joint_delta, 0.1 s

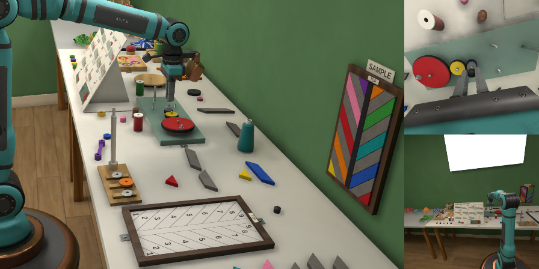R joints 9 -2 106 0 75 9, 626 -90 94, 0 0 -100, 31 95 0, 17. Base. Camera -290 -1435 690, 57 71 -41, 80 -59 8

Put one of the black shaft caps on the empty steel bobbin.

R500501503500497500483 B500500500
